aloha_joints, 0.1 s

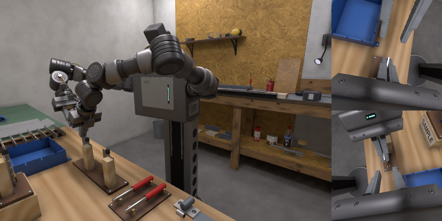R joints 109 44 -94 110 -55 22 -93, 527 -143 167, 10 59 -80, 99 -17 0, 30. L joints 114 5 -115 86 -34 32 89, 536 -85 129, -9 -52 -85, -99 16 0, 2. Torso joints 643. Base. Camera 946 622 406, -79 -55 -25, -56 82 -3
[1.997, 0.093, -1.999, 1.508, -0.587, 0.551, 1.549, 0.02, 1.896, 0.772, -1.647, 1.920, -0.962, 0.376, -1.623, 0.28, 0.643, 0.000, 0.000, 0.000]

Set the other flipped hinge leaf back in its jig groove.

[1.983, 0.096, -2.003, 1.511, -0.588, 0.536, 1.538, 0.00, 1.894, 0.776, -1.646, 1.921, -0.961, 0.379, -1.623, 0.28, 0.643, 0.000, 0.000, 0.000]
